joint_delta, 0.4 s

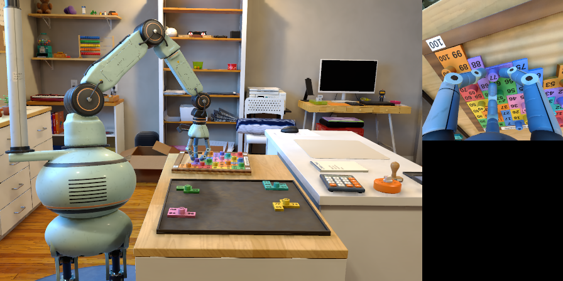R joints 74 40 105 17 38 -22, 93 -464 764, -2 6 -100, 41 -91 -7, 27, tips 0 -21 147, 19 11 147, -18 11 146. Torso joints 190. Base. Camera -1521 -6 1197, 93 -30 -21, -30 -95 2

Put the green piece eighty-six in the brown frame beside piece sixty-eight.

R544449551502502452507t500496500i503501500m497502501
